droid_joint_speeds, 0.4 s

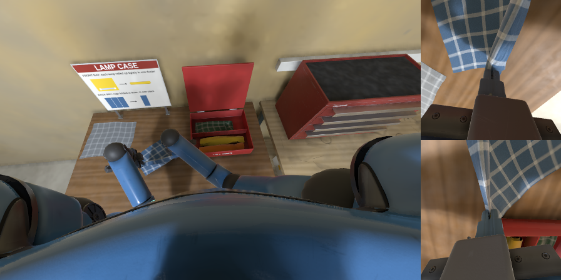R joints -49 17 93 -3 -105 -58, 397 136 110, 10 3 -99, 96 28 10, 2. L joints 25 -10 126 1 -110 -96, 354 338 115, 10 3 -99, -94 -31 -11, 2. Torso joints 748. Base. Head -6 63. Camera 93 -6 834, 45 -5 -89, -10 -99 0

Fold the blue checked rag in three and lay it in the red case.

[-0.01, 0.04, 0.27, -0.23, -0.10, 0.14, 0.99, -0.04, 0.15, 0.19, 0.09, -0.03, -0.20, 0.99, 0.000, 0.000, 0.000, 0.000, 0.00, 0.00]
